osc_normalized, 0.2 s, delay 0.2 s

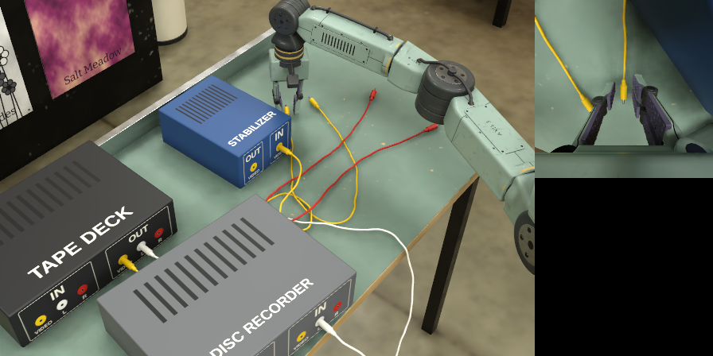R 845 -311 31, 1 0 -100, 85 52 1, 28. Base. Camera 322 845 1038, 32 -64 -70, -90 -44 -1

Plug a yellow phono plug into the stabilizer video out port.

[0.000, 0.001, -0.010, 0.000, 0.000, 0.000, 0.54, 0.000, 0.000, 0.000]
